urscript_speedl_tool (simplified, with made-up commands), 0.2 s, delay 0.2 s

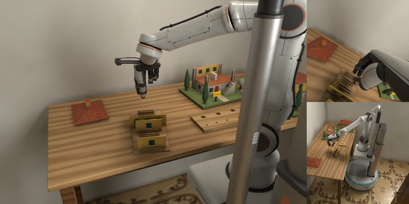R -60 465 991, -2 99 10, -15 -11 98, 10, tips 21 51 177, 34 82 178, 9 82 178, -14 57 94, -31 56 85. Base. Camera 621, -1 46 89, 100 3 0

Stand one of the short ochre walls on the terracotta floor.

speedl(in_tool([0.012, -0.162, 0.083, 0.00, 0.01, 0.05]), a=5)
rq_move(236)
set_thumb([0.000, 0.000, 0.000])
set_index([0.000, 0.000, 0.000])
set_middle([0.000, 0.000, 0.000])
set_ring([0.000, 0.000, 0.000])
set_little([0.000, 0.000, 0.000])
set_base([0.000, 0.000, 0.00])
